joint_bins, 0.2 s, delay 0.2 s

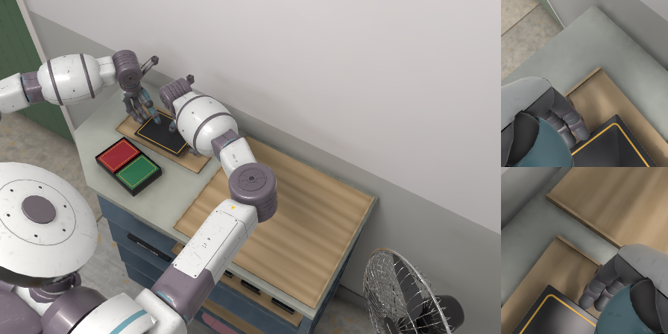R joints 119 0 -99 74 -91 86 -25, 746 250 924, -4 53 -85, 14 -84 -52, 70, tips 22 10 153, 30 95 154, 6 106 154. L joints 106 64 -81 96 79 -90 122, 735 407 925, 3 -52 -85, -3 -85 52, 68, tips 21 -10 153, 30 -98 154, 6 -99 154. Torso joints 430. Base. Camera 6 -549 2267, 47 33 -81, 61 -79 3

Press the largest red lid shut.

129 128 129 128 129 129 128 161 128 128 128 128 134 128 128 128 128 128 128 129 128 128 127 128 161 128 128 128 128 125 129 128 123 129 128 128 128 128
